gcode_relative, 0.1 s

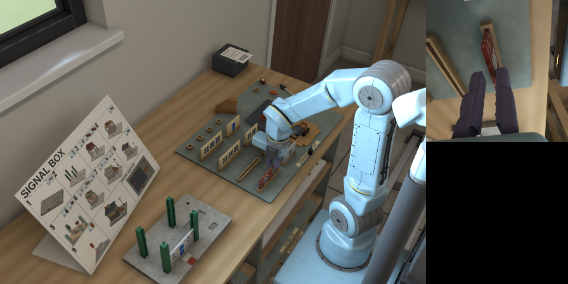R 335 -36 75, 0 0 -100, -100 2 0, 13. Base. Camera -74 863 1062, 43 -60 -68, -82 -58 0

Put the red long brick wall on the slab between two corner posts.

G91 G1 X0.8 Y0.1 Z-2.4
